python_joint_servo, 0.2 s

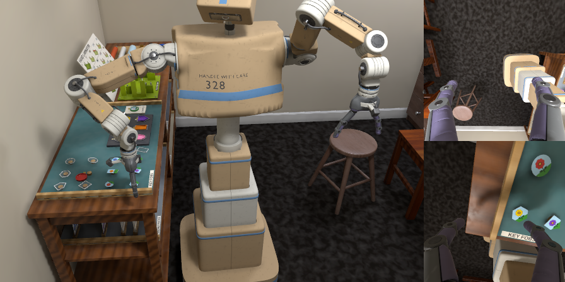R joints 35 74 -63 124 -75 -26 -55, 213 -402 71, 0 0 -100, -99 -14 0, 104, tips 0 -60 146, 0 60 147. L joints 141 -14 131 110 49 38 -93, 359 387 345, 0 0 -100, 0 -100 0, 126, tips 0 75 146, 0 -74 147. Torso joints 595. Base. Camera 1364 -205 1070, -81 8 -58, 11 99 -1
right.servo_j([0.615, 1.292, -1.100, 2.172, -1.303, -0.450, -0.955])
right.gripper.move(0.104)
right.move_thumb(0.000, -0.060, 0.146)
right.move_index(0.000, 0.060, 0.147)
left.servo_j([2.467, -0.241, 2.278, 1.927, 0.860, 0.661, -1.615])
left.gripper.move(0.126)
left.move_thumb(0.000, 0.075, 0.146)
left.move_index(0.000, -0.074, 0.147)
torso.move(0.595)
base.move(0.000, 0.000, 0.000)

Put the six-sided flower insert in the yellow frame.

right.servo_j([0.599, 1.304, -1.100, 2.184, -1.288, -0.455, -0.879])
right.gripper.move(0.090)
right.move_thumb(0.000, -0.056, 0.146)
right.move_index(0.000, 0.049, 0.147)
